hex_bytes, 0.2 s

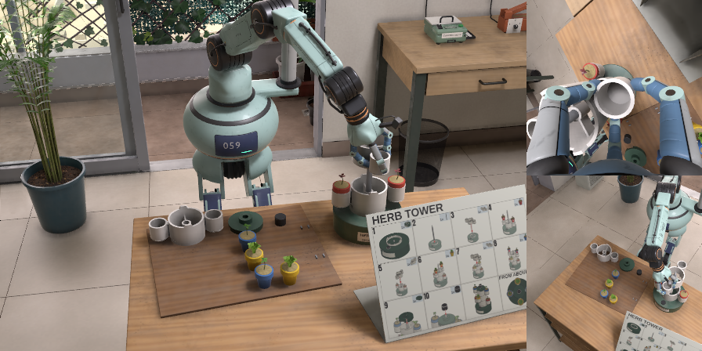R 283 876 1500, 42 90 10, -70 40 -59, 47, tips 0 -29 146, 29 18 146, -27 17 146. Base. Camera 1142, -1 52 85, 100 2 0

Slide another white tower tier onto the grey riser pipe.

7AF8BC9A6800800800C59800800800800800800800800800800800800
